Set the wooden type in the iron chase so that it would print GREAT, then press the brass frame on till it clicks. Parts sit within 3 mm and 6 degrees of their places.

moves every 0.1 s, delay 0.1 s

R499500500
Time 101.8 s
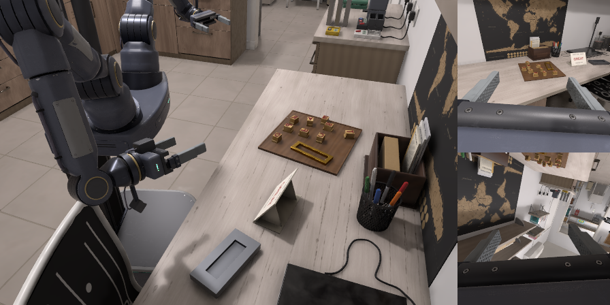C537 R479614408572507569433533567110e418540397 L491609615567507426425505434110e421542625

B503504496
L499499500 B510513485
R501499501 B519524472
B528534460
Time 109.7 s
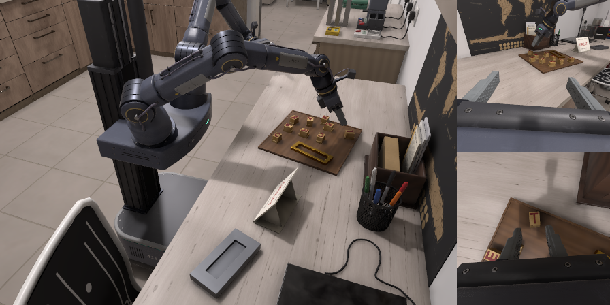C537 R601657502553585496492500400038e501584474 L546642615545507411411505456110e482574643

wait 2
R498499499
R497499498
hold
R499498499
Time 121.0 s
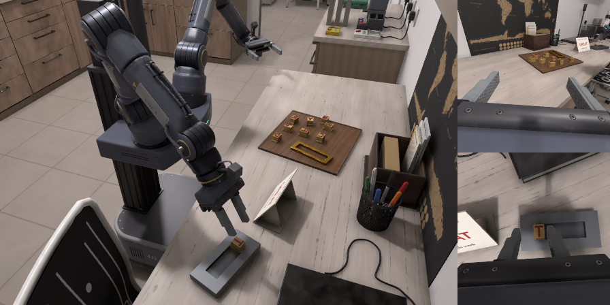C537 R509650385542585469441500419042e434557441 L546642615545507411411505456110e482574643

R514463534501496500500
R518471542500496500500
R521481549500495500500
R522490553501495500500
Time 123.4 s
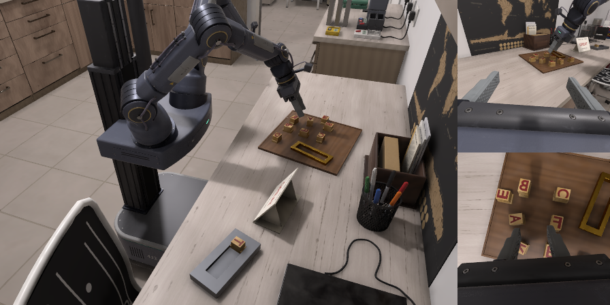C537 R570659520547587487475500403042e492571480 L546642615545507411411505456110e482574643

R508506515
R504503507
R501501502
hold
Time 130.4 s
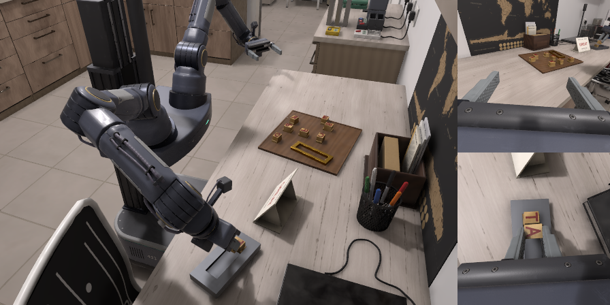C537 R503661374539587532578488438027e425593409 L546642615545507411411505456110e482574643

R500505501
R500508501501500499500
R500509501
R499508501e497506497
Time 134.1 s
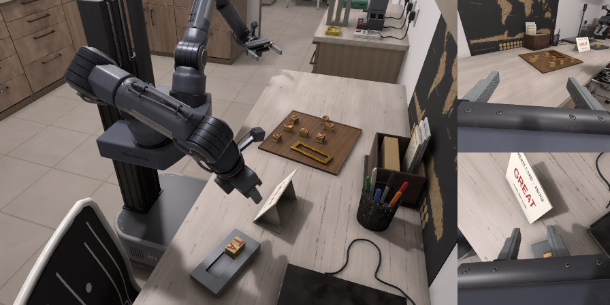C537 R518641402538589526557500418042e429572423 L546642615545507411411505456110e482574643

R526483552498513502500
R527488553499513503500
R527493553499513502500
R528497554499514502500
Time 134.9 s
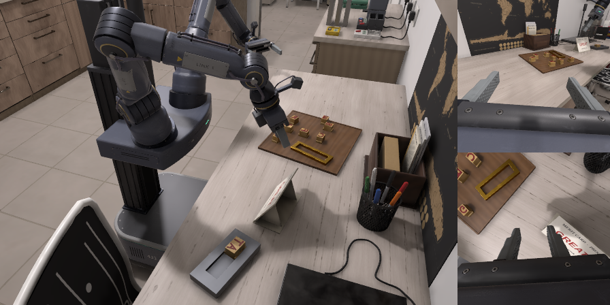C537 R544638451539592506517499401042e445560438 L546642615545507411411505456110e482574643

R527509555501514499500
R527510554501514498500
R527511553500513498500
R528512554500513497500
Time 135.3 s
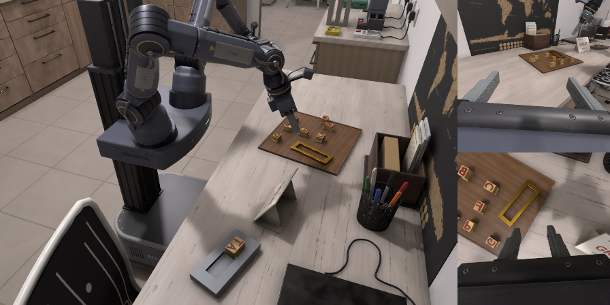C537 R555642472541591499500499400042e462561446 L546642615545507411411505456110e482574643

R528512554500514496500
R527513554500514496500e542509537
R526513552500514496500e540513540
R527513552500514496500e539515545
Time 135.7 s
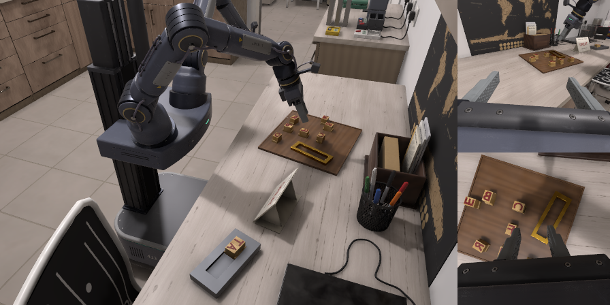C537 R568648495545589490479499402042e481565462 L546642615545507411411505455110e482574643

R528514553500514496500
R527516550500513497500
R526517546499513497500
R525517541499512498500
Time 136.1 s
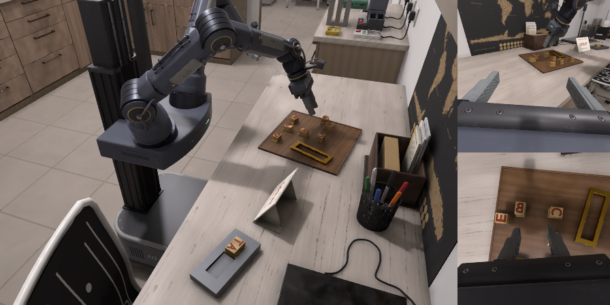C537 R580655517545587479460499408042e496575484 L546642615545507411411505455110e482574643

R520515532500509498500
R515513523500507499500
R510508514500505499500
R505505507
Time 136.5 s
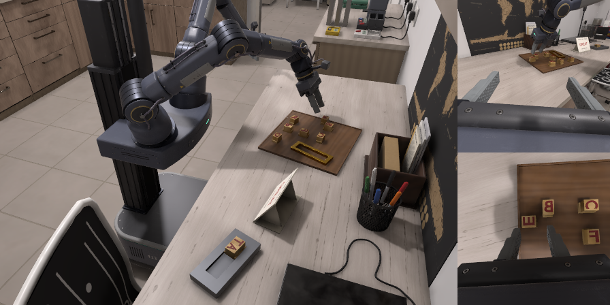C537 R587661528544586474449499414042e502586498 L546642615545507411411505456110e482574643

hold
hold
hold
hold
R502503498
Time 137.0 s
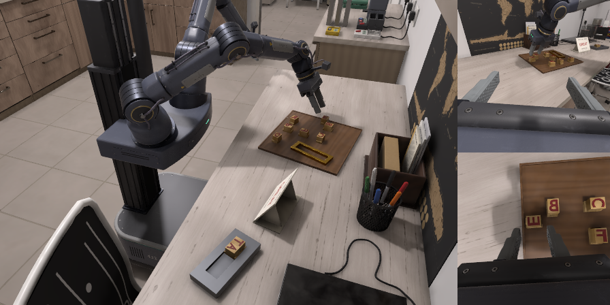C537 R588662529544586474449500414042e503587499 L546642615545507411411505456110e482574643

R504508497
R507514495500501500500
R508517494
R507516495
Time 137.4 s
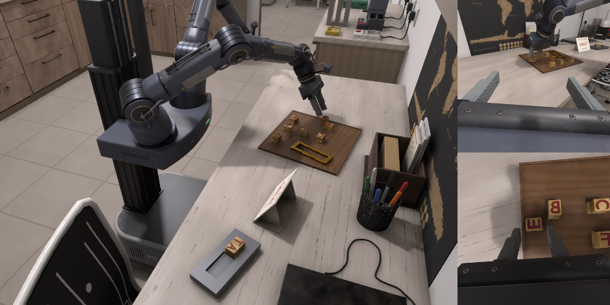C537 R591666527544586473448499414042e505591500 L546642615545507411411505456110e482574643

R505510496
R502505497
hold
hold
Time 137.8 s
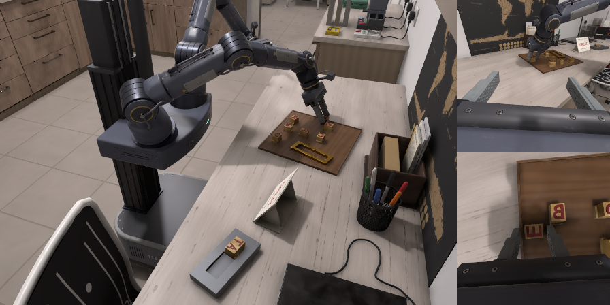C537 R593671526544586473448500414042e506594500 L546642615545507411411505456110e482574643

R499499500501500500460
R499499500501500500460
R499498499500500500460
R499498499500500500465
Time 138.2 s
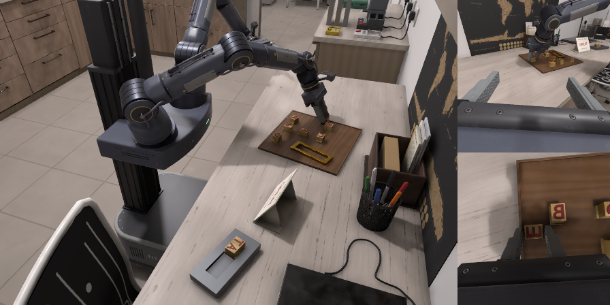C537 R593670526544586474449500414027e506594499 L546642615545507411411505456110e482574643

R499499500
hold
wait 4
R499496499
R499493499e500500497
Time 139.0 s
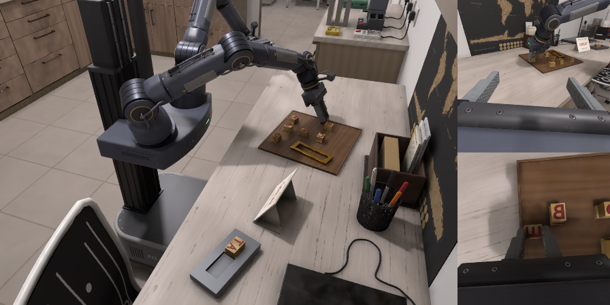C537 R593671526543586474448500414027e506593499 L546642615545507411411505456110e482574643

R498486498500499499500e498495495
R496479494e495488492
R492472488500497500500
R488468481500494501500
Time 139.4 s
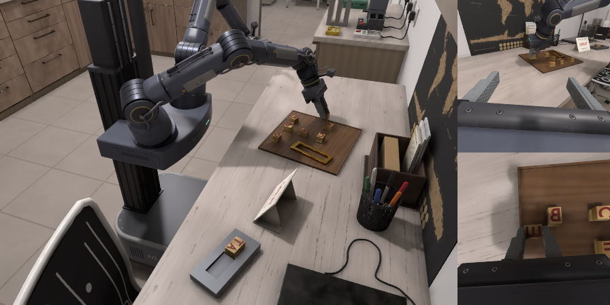C537 R592664525545586474450500414027e504588495 L546642615545507411411505456110e481574643

R482468471500491502500
R477471463499490502500
R474476457499489502500
R471480453500488503500
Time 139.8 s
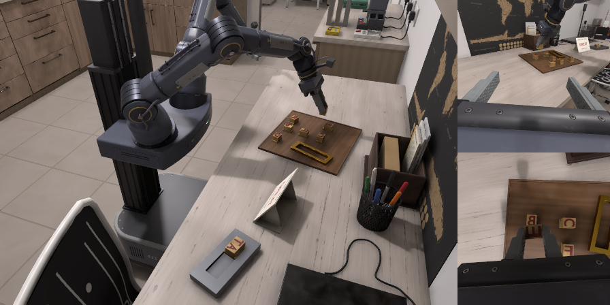C537 R582650509546587481464498407027e494573478 L546642615545507411411505456110e482574643

R469484449500488503500e468479449
R469486448500488503500
R468488447500487504500
R468488448500487504500
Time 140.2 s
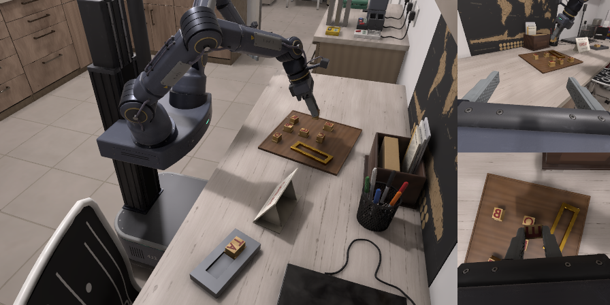C537 R571644489545588489480497402027e478565457 L546642615545507411411505456110e482574643

R468488448500487503500
R468489448499488503500
R468489447499488503500
R468489447499487502500
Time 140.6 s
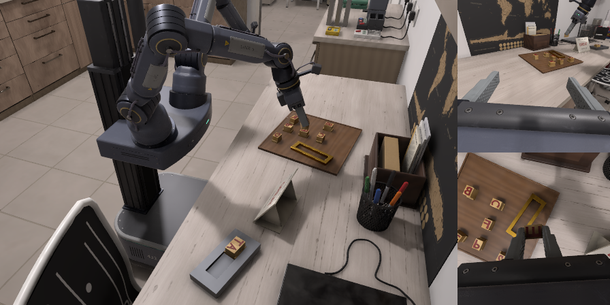C537 R557639467543590496499496400027e459561444 L546642615545507411411505456110e482574643

R468491448499487501500e461499481
R468491446499487501500
R468493447499487501500
R469493447499487500500
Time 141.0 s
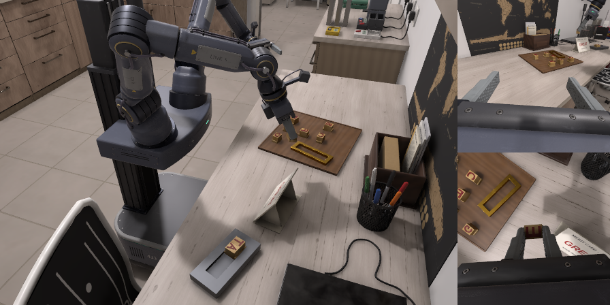C537 R543635444541591504519496402027e442560438 L546642615545507411411505456110e482574643

R469495447499487499500
R468496447499487498500
R468498447499487497500
R468500446499487497500e481511486
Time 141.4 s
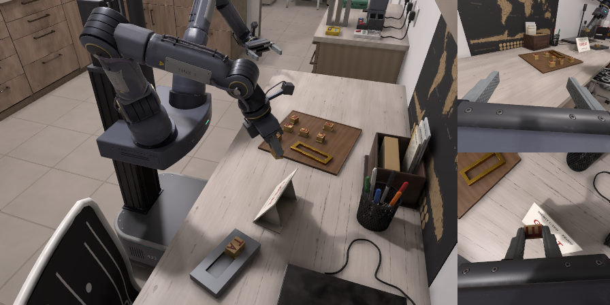C537 R530633421542590511537494407027e431561435 L546642615545507411411505456110e482574643

R469504448500487497500e484516481
R468506448500487497500e487519479
R469510449500487497500
R470515450500487497500
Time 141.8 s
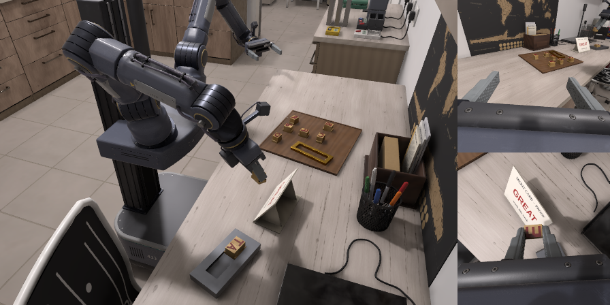C537 R515636396543588520556492417027e425569426 L546642615545507411411505456110e482574643

R471523453500487497500
R473528457500488497500
R477534463500488497500
R482536471500489498500
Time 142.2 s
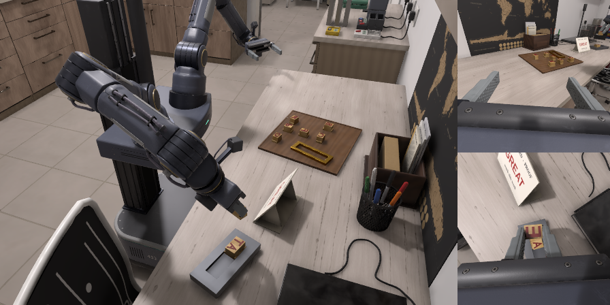C537 R505646379543586528568489428027e424584414 L546642615545507411411505456110e482574643

R487533481499491499500
R491527488499493499500
R495518493500496500500
R497510497500498500500
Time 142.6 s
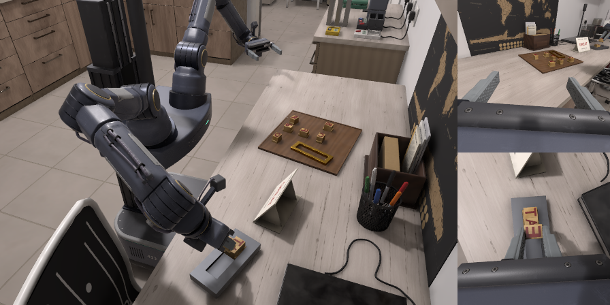C537 R500659371541585533577488437027e426594409 L546642615545507411411505456110e482574643

R499503499
R499500500
hold
hold
hold
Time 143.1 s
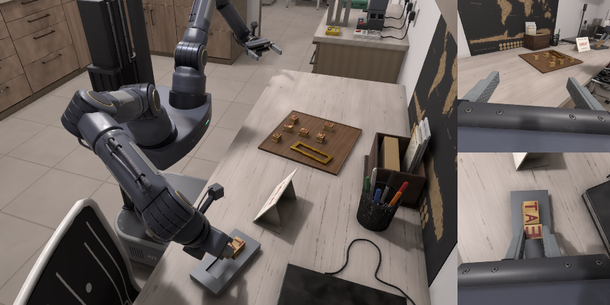C537 R500661370540585533577488438027e426595409 L546642615545507411411505456110e482574643

hold
R500499501
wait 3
R500502501
R500505501499500500500
R500508502
R499509502
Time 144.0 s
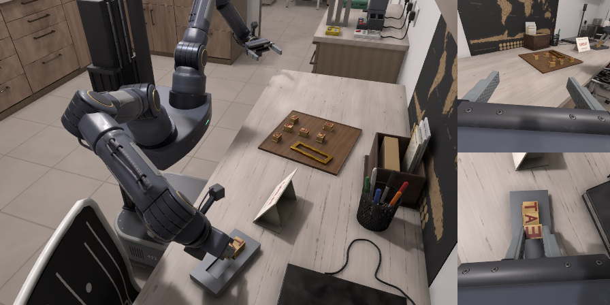C537 R500663370540586533577488438027e426595408 L546642615545507411411505456110e482574643

R499509501
R499507501
R499505501
R499504501
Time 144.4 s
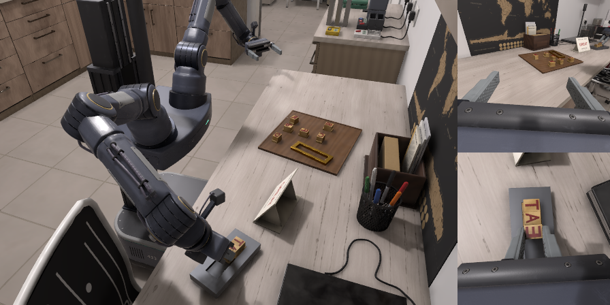C537 R500667371540586533577488438027e426597408 L546642615545507411411505456110e482574643

R499503501501500501500
R499502501502500503500
R501502501503500504500
R501503502504500505500
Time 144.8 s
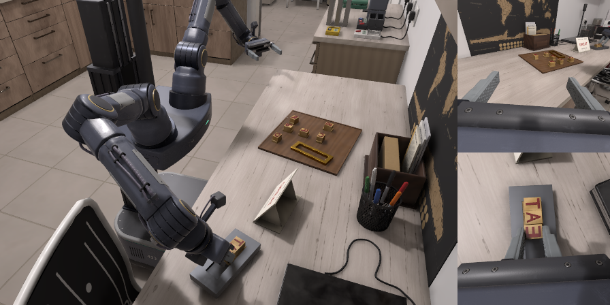C537 R500668371537586534578491438027e428598407 L546642615545507411411505456110e482574643

R501502501504500505500
R501501501503500504500
R501501501502500502500
hold
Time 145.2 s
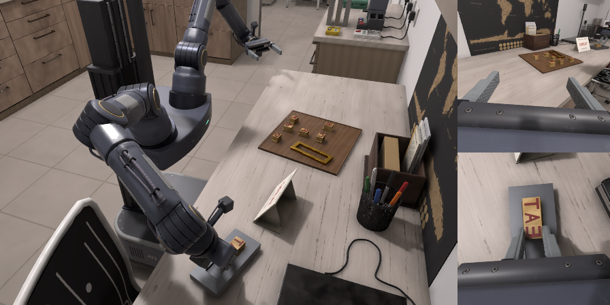C537 R500669371532586539578500437027e432601406 L546642615545507411411505456110e482574643

hold
R500500502500500500515
hold
hold
R500499501
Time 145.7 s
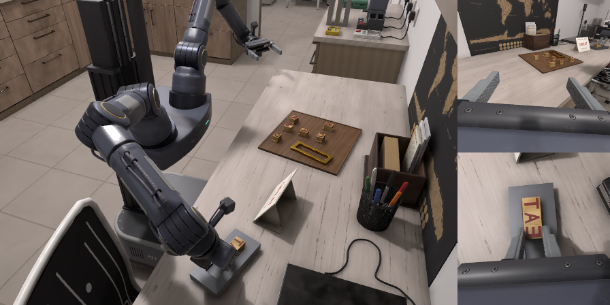C537 R501669372531586540578501438038e433601406 L546642615545507411411505456110e482574643

hold
hold
hold
R499498500
R499495501
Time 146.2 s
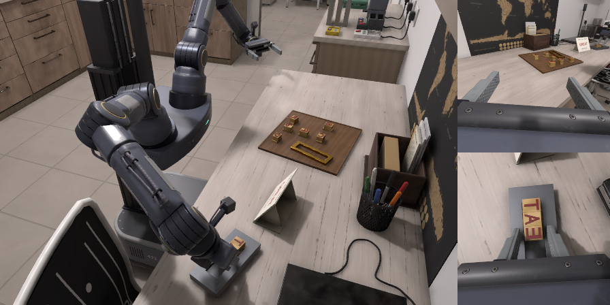C537 R501669372531586540578500438042e433601406 L546642615545507411411505456110e482574643

R499490503499499500500
R500486507499498500500
R500482516498496501500
R500479525496493503500e493476510
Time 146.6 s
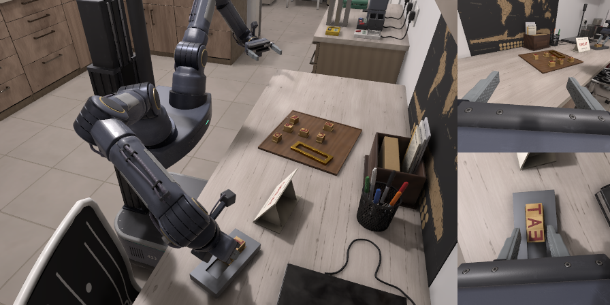C537 R501663376528588539581500441042e432596408 L546642615545507411411505456110e482574643

R501480537494490504500
R502484547493488504500
R503489555492486504500
R504493559491486504500
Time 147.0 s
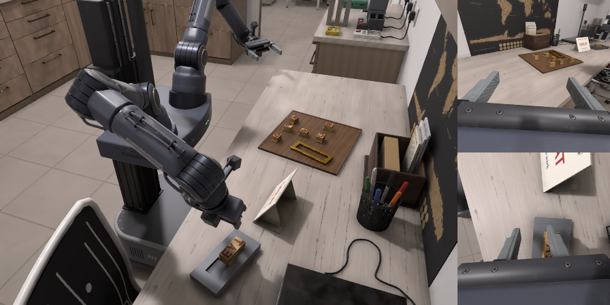C537 R502657394518592534589499455042e429582416 L546642615545507411411505456110e482574643

R507497561490485504500
R509499560490485504500
R511500559491485503500e511483515
R513500560490485503500e515488512
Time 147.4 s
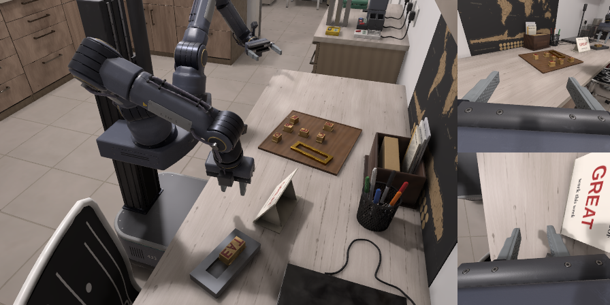C537 R506657420506597522597499476042e432570424 L546642615545507411411505456110e482574643

R516500559490485502500
R519500557490485501500
R521500558490485500500
R522500556490485500500
